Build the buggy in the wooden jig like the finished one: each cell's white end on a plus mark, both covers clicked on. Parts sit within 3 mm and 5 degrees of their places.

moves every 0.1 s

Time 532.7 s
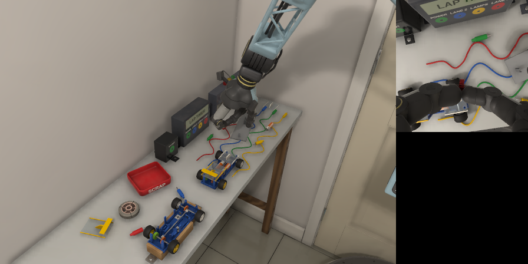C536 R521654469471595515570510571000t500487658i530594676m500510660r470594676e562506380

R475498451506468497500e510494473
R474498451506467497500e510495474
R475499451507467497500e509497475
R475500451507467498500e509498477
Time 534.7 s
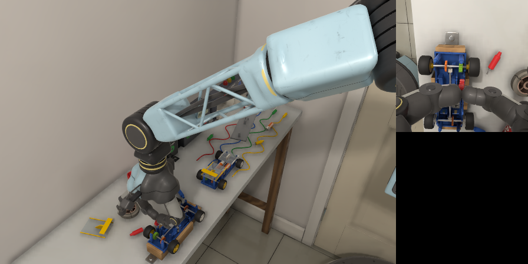C536 R476664382499600500418499557000t500487658i530594676m500510660r470594676e561531337

hold
hold
R501506501498499496500
R501512501496499493500
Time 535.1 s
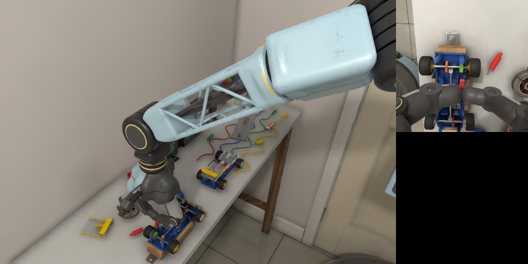C536 R476665382501600499417501556000t500487658i530594676m500510660r470594676e560532338

R500514502
R501511500499500498500
R502508500
R500506501
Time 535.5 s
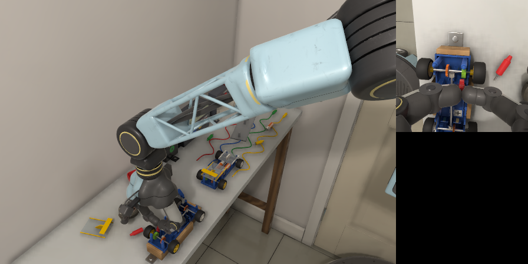C536 R476670382506600496417507556000t500487658i530594676m500510660r470594676e557536341

hold
R500502500
hold
hold
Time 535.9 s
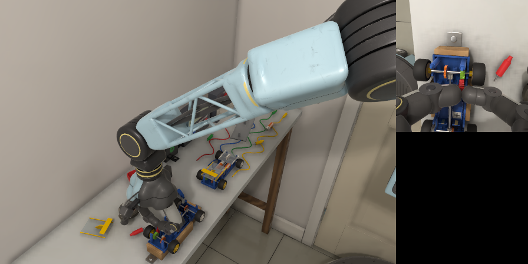C536 R476671382506600496417507556000t500487658i530594676m500510660r470594676e556537341

Rt500503498m500495498
Rt500500499m500499500
Rt500499500m500501500
hold
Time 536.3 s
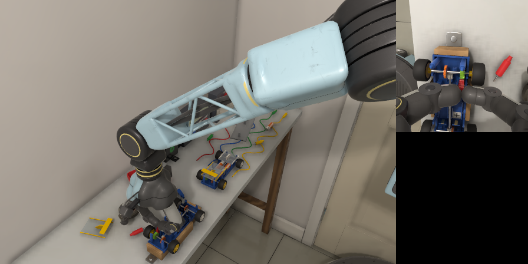C536 R476671382506600496417507556000t500487658i530594676m500509660r470594676e556537341

Rt500498500m500502500
Rt500496500i500513493m500505500r500514493
Rt500492500i500520489m500508500r500517491
Rt500490500i500518490m500511500r500517490
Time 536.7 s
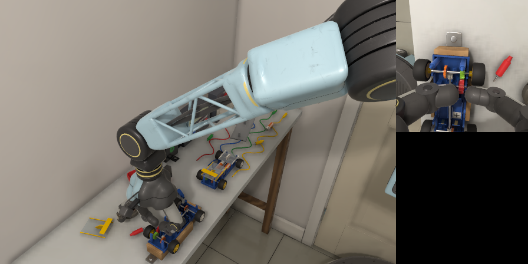C536 R476671382506600496417507556010t500482658i530608669m500515660r470607670e556537341

Ri500515490r500516489
Ri500512491m500505500r500514489
Ri500510492r500511492
Ri500507494r500507495
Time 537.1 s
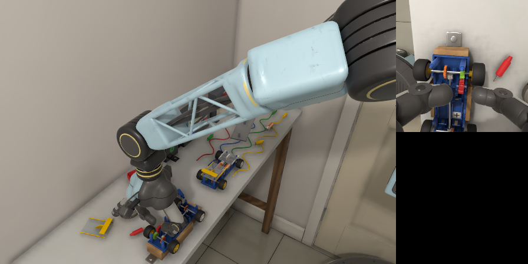C536 R476671382506600496417507556023t500476658i530622659m500522660r470623658e556537341

R500496500
R500489500
R505482507500500502500e507486499
R512479521500500505500e511475503
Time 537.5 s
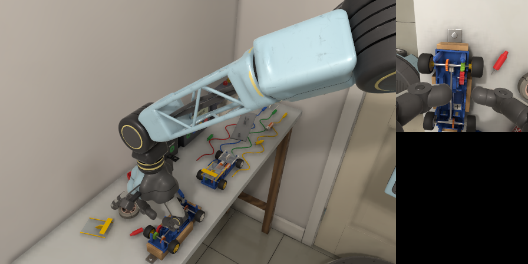C536 R477667383504600496417506556023t500476658i530624657m500522660r470624657e558533341

R518480532501500511500e515464509
R521484539502500517500e519454516
R524488540503500520500e520451526
R523491540504500517500e516457532
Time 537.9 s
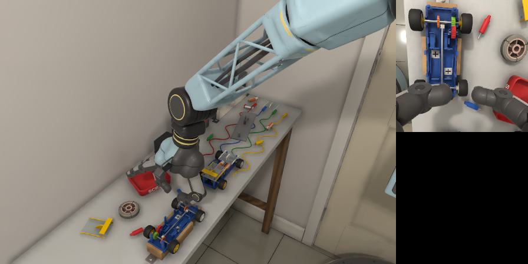C536 R486660401478598499419483555023t500476658i530624657m500522660r470624657e565515348

R522492538504501512500e511466535
R520493537504500509500e508471537
R523494543504497505500e504479535
R527494551505494501500e501486531
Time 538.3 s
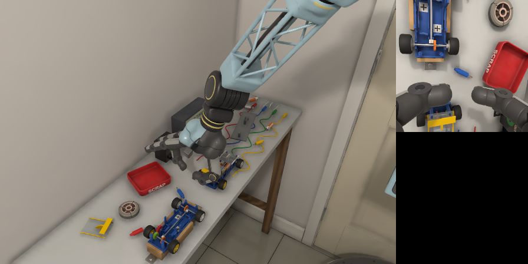C536 R495657419467594504420470552023t500476658i530624657m500522660r470624657e569502364

R528495554508488499500e500490529
R527495555510482497500e499492529
R528496554511478496500e499494530
R527498553511476496500e498496530
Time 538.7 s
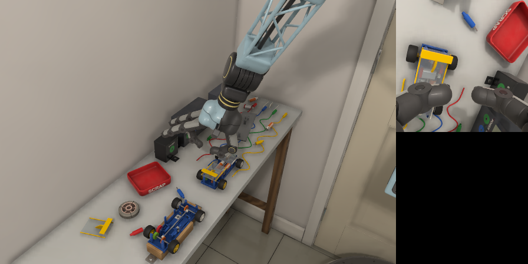C536 R507655443469595510408467523023t500476658i530624657m500522660r470624657e569498378

R527499552511475496500e498498529
R526499552511475495500e497499529
R527500553512475494500e497501529
R528501555512474494500e496502530
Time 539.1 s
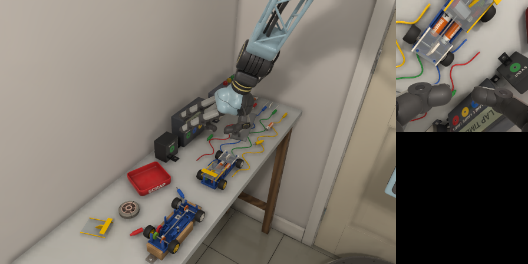C536 R519655466471595514405474481023t500476658i530624657m500522660r470624657e568497391

R528502555511474494500e495505532
R528502555511474493500e495506533
R528504555511474493500e495508533
R527506555511473493500e495511534
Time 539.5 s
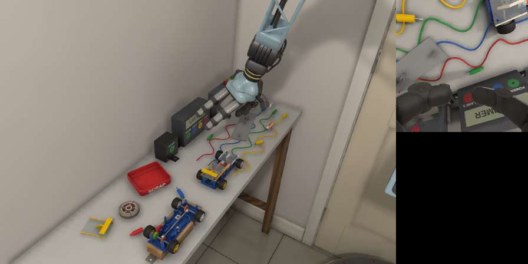C536 R530656487474595518416487447023t500476658i530624657m500522660r470624657e566499406

R527507555510473492500e494513535
R527508554508474491500e493515536
R524509550501476491500e491521538
R520511544494480491500e489528539
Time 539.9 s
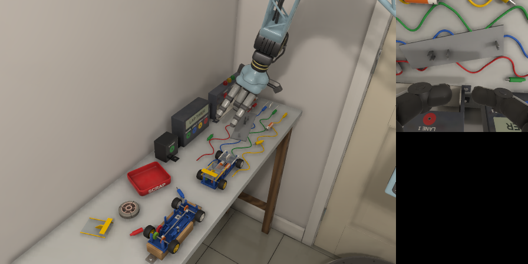C536 R542660513479597515446502416023t500476658i530624657m500522660r470624657e563507422

R518511540489483490500e488534541
R519515540484485490500e490542551
R519521542481487491500e495551562
R516524534485492494500e499545553
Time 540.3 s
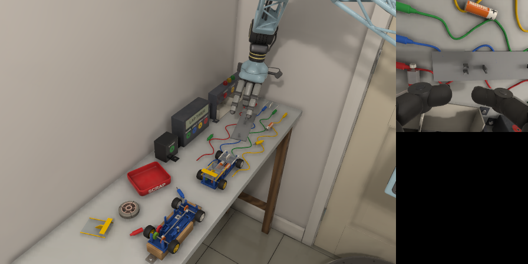C536 R551668530492599489465487407023t500476658i530624657m500522660r470624657e559525444

R511522520492496497500e501531534
R505515508497499499500e500518517
R501510503499500500500
R499504501
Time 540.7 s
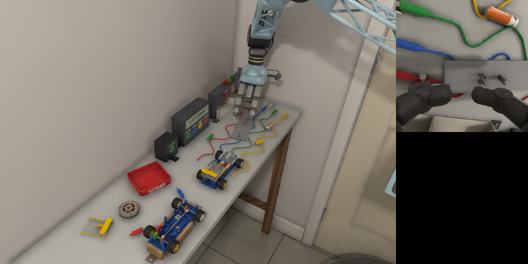C536 R552674533494598483467482407023t500476658i530624657m500522660r470624657e559534454

hold
hold
hold
hold
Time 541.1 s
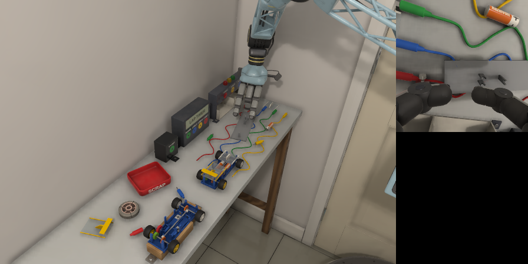C536 R552674533494598483467482407023t500476658i530624657m500522660r470624657e559534454

R500500500
hold
hold
R501499501
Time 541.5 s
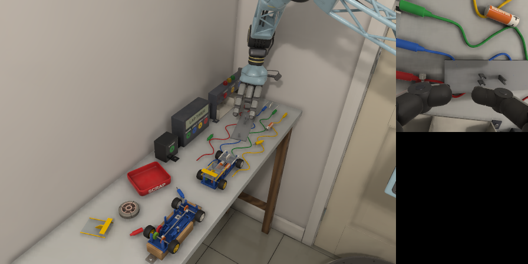C536 R552674533494598484467483407023t500476658i530624657m500522660r470624657e559534454

R501494504
R501488509501501499500
R502487523504503498500
R503493533506504498500e500509507
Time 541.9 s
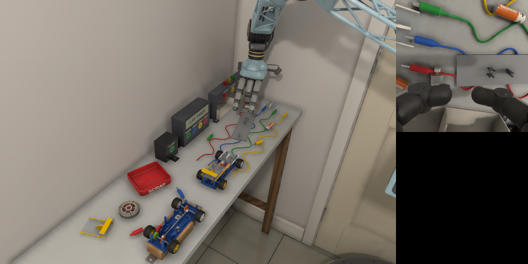C536 R553670538495599486465486407023t500476658i530624657m500522660r470624657e560533455

R503506528505503499500e498515508
R502516516503502499500
R500515506502501499500
R500509502
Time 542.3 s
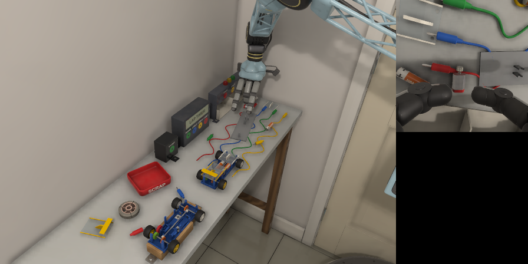C536 R554675547497600491462491408023t500476658i530624657m500522660r470624657e559540458

R500504499
hold
R500500500
hold
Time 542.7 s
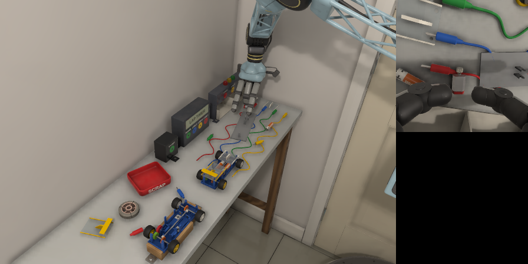C536 R554675547497600492462491408023t500476658i530624657m500522660r470624657e559540458

hold
hold
hold
hold
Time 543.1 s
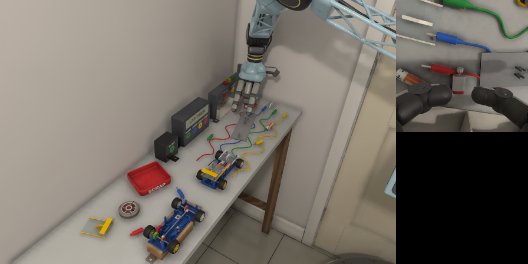C536 R554675547497600492462491408023t500476658i530624657m500522660r470624657e559540458

hold
hold
hold
hold
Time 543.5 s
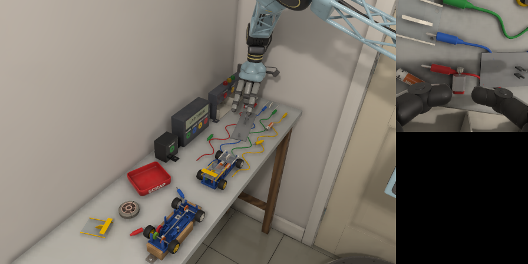C536 R554675547497600492462491408023t500476658i530624657m500522660r470624657e559540458

hold
hold
hold
hold
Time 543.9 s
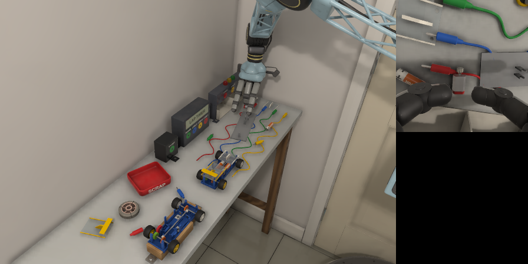C536 R554675547497600492462491408023t500476658i530624657m500522660r470624657e559540458

R500503500502497500500
R500507500503494499500
R500511499502494499500
R499513500501496500500
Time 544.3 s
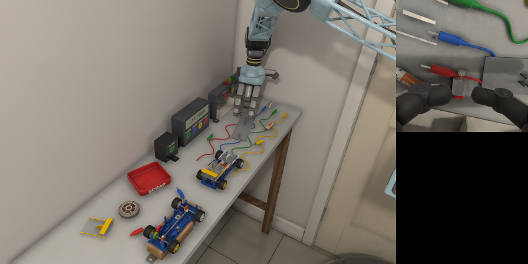C536 R554678547498600494468494406023t500476658i530624657m500522660r470624657e558541458

R500510500501498500500
R500506499e496506498
Re497504498
R500501500
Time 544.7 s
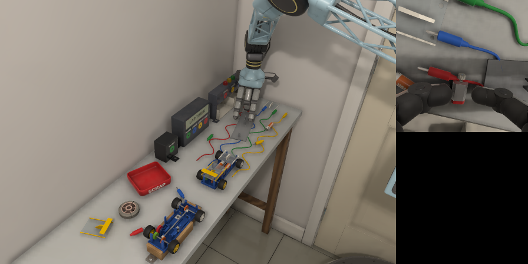C536 R554681547498600495469495405023t500476658i530624657m500522660r470624657e558543458

hold
hold
Rt500502500m500498500
Rt500506500m500495500
hold
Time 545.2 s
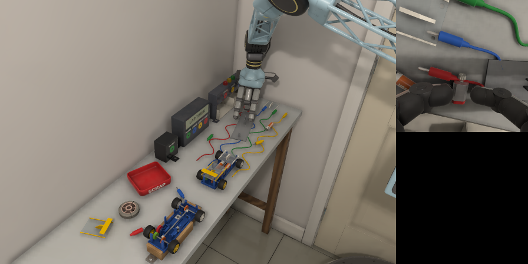C536 R554681547498600495469495405018t500478658i530624657m500519660r470624657e558543458

Rm500495500
Rt500503500
Rt500500499i500499501m500498499r500499501
Rt500502498i500496503m500495497r500495504
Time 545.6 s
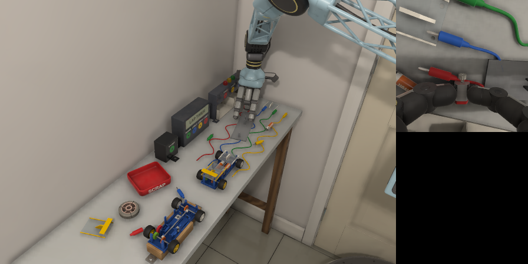C536 R554681547498600495469495405012t500481658i530624657m500516660r470624657e558543458

Rt500503497i500493506m500492496r500493506
Rt500504498i500492506m500493497r500493506
Ri500492506r500492506
Ri500492506m500493497r500492506
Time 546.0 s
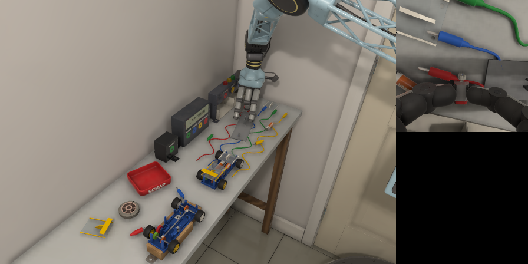C536 R554681547498600495469495405011t500481658i530615664m500515659r470615665e558543458

Rt500505498i500492505r500492506
R500498500i500492505r500492505
R500494500i500492505r500492505
R500488500i500493504m500492497
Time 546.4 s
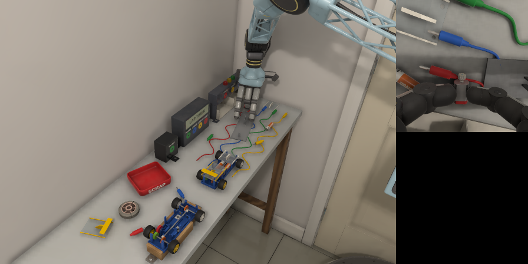C536 R554679547498600495469495405011t500481658i530606670m500515660r470606671e558542457

R500477497501501500500i500493504r500493504
R498467492502503501500i500493504e500475482
R494460478505507503500e499462465
R490460464509511505500i500495503m500493497r500497501e500452449
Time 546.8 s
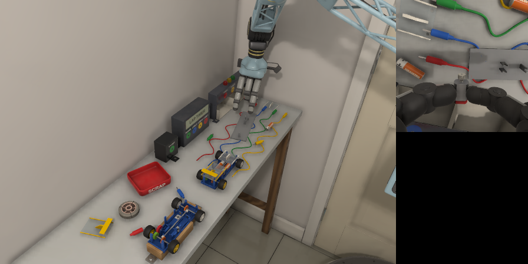C536 R553667543496600499464498407011t500481658i530599674m500515660r470600674e558531449

R487465453511518507500t500504498i500495503m500494497e502450440
R485473447509524509500i500497502r500498501e503456438
R484481447504529509500t500503498i500499500m500495497r500498501e502468443
R484485449499532508500i500503498r500500499e501479448
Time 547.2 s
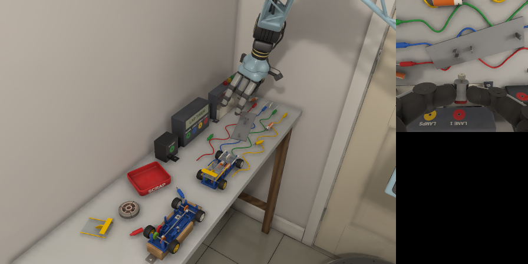C536 R545654519485598515430501429011t500481658i530595676m500515660r470598675e560512423

R483489450496533507500t500503499i500505497m500496498r500502498e499487451
R482491450494532506500i500506497r500505497e499492453
R481493450492532506500i500505498r500505498e499495455
R481494451492533505500e500497456
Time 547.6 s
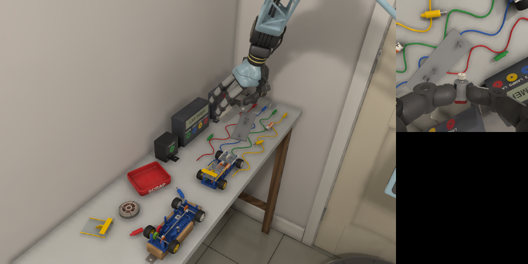C536 R538650499483597515407489465011t500481658i530601673m500515660r470601673e560507403

R481496451492533505500i500503499r500502499e501498457
R480497451492532505500t500502499i500502499r500502499e502499457
R481498452492532505500i500503498r500503498e503501459
R481498453492532505500i500503498r500503498e504501460
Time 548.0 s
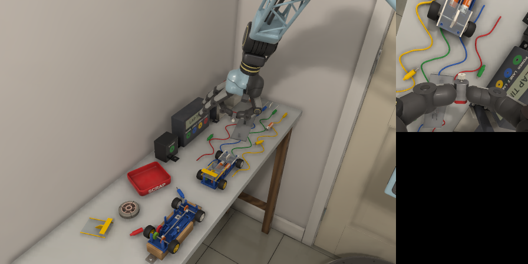C536 R529649475482598512404480521011t500481658i530605671m500515660r470604671e561507383

R481500454492531504500i500503498m500497498r500503498e504503461
R480501454492531504500i500503498r500503498e505504463
R479501454492531504500e506505464
R479501454492531504500m500496498r500502499e507505464
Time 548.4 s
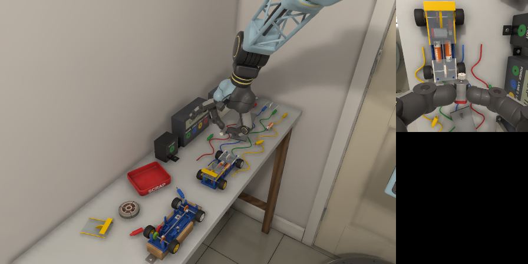C536 R520649455481598509426480565011t500481658i530608669m500515660r470607669e563508366

R479502455491531504500t500503498i500499501r500500501e507507466
R480503456491530504500i500497502r500497502e507508468
R480504457492530503500i500496503m500495497r500495503e506514463
R479504457492530503500i500496502r500496502e506516463
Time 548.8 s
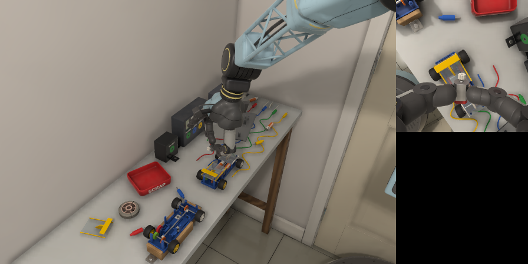C536 R512650438479598506459486590011t500481658i530606671m500515660r470605671e566513350

R479505457492530502500t500504498i500496502r500497502e507514468
R479505458491530502500r500497501e507511472
R479506459492529502500i500497502m500494497r500496502e507512474
R479506461494526500500i500497502r500496502e506515474
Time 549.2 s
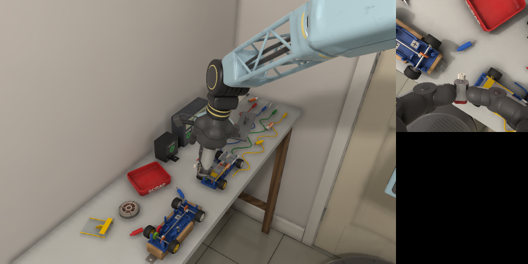C536 R502653417479598503508498600011t500481658i530602673m500515660r470601673e569519337

R481506465496524498500i500496502r500497502e505519473
R482505467498522496500e504523474
R482506468500518493500e502531472
R482507469503516491500e500537473
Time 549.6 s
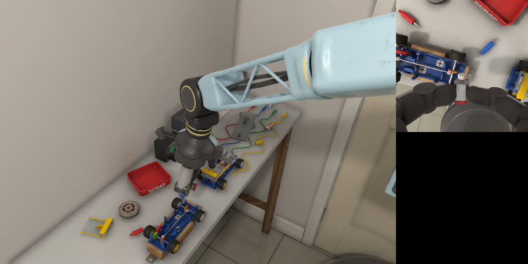C536 R495655404487599506535499594011t500481658i530598675m500515660r470599675e570530325

R481508469504515489500e497540478
R478511465505514489500e495545481
R475514461507512488500e492549485
R479516466506508491500
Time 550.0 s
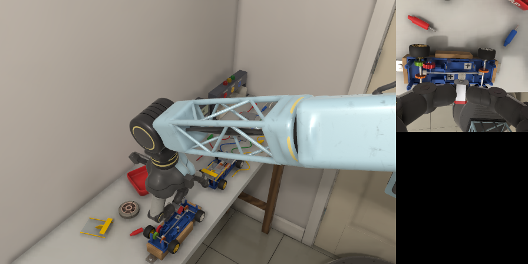C536 R485661387509598517553481583011t500481658i530598675m500515660r470598675e569549316

R485514477503504496500i500501499r500501499
R493510489500502499500
R497507495
R499504498
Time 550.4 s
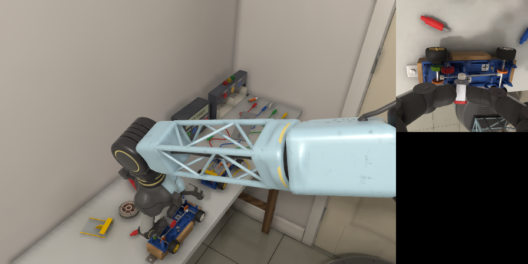C536 R482665382512598518555478581011t500481658i530599674m500515660r470599674e567557315

hold
hold
hold
R500507500
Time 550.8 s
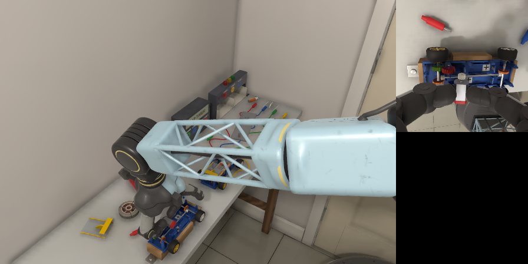C536 R482665382512598517555479581011t500481658i530599674m500515660r470599674e567556315

R501513500500499499500
R501513500
R500509500500500500500e499508499
R500506501
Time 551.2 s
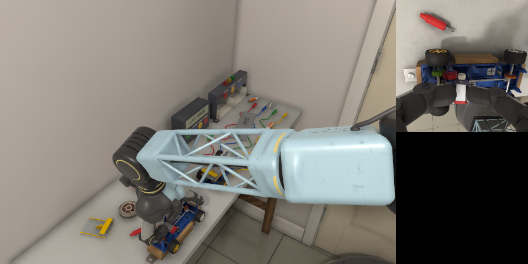C536 R482670382513598518554478581011t500481658i530599674m500515660r470599674e566560316

R500504500
R500502500
hold
hold
hold
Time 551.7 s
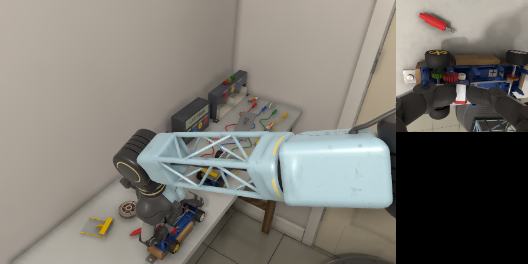C536 R482672382512598517554479581011t500481658i530599674m500515660r470599674e566561315

Rt500502499m500497499
Rt500499500m500499500
Rm500501500
hold
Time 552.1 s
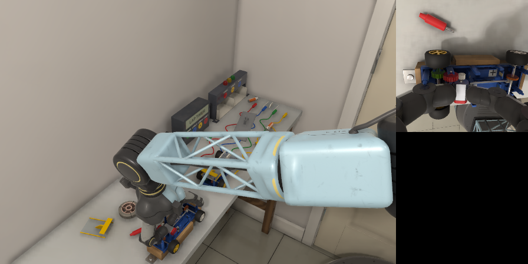C536 R482672382512598517554479581012t500480658i530599674m500515660r470599674e566560315

Rt500498500i500502499m500503500r500502499
Rt500497500i500507496m500504500r500507496
Rt500497500i500514492m500505500r500515491
Ri500515491m500503500r500519488
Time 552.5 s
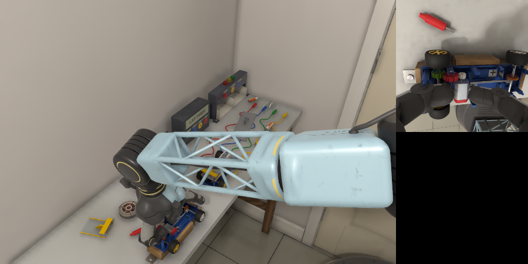C536 R482672382512598517554479581017t500478658i530605671m500519660r470605671e566560315

Ri500513491r500517489
Ri500511492r500511491
R500496500i500509494r500506495
R500489500i500508494r500503497
